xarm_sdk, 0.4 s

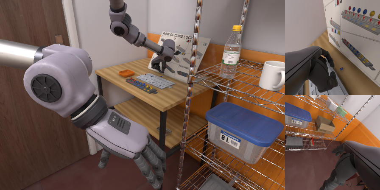R 167 -270 969, 0 0 -100, 100 0 0, 96, tips 15 -12 123, 26 105 124, 5 106 125, -16 106 122, -40 102 103. L 228 650 836, 0 0 -100, 55 -83 0, 4, tips 15 -33 108, 22 -60 110, 5 -43 74, -11 -40 66, -27 -38 59. Base. Camera 219 -541 1273, -8 89 -45, 100 9 -1
right.set_servo_cartesian([166.8, -270.4, 969.3, 180.0, 0.0, 90.0])
right.set_gripper_position(850)
right.move_thumb(15.0, -12.1, 123.1)
right.move_index(25.9, 105.4, 124.4)
right.move_middle(5.0, 106.4, 125.3)
right.move_ring(-16.1, 106.2, 121.7)
right.move_little(-39.7, 102.0, 103.2)
left.set_servo_cartesian([228.5, 650.2, 835.9, 179.9, 0.0, 33.6])
left.set_gripper_position(36)
left.move_thumb(15.3, -32.9, 108.4)
left.move_index(22.1, -60.5, 109.8)
left.move_middle(5.0, -43.4, 73.8)
left.move_ring(-11.3, -40.3, 65.8)
left.move_little(-27.1, -37.7, 59.2)
base.move(0.0, 0.0, 0.0)

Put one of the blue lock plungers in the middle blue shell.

right.set_servo_cartesian([166.7, -270.6, 968.9, 180.0, 0.0, 90.0])
right.move_thumb(15.0, -12.0, 123.1)
right.move_ring(-16.1, 106.2, 121.8)
left.set_servo_cartesian([232.4, 663.6, 822.1, 180.0, 0.0, 38.7])
left.move_thumb(15.3, -32.8, 108.4)
left.move_index(22.4, -60.1, 110.1)
left.move_middle(5.0, -43.5, 73.3)
left.move_ring(-11.4, -40.2, 65.9)
left.move_little(-27.1, -37.7, 59.3)
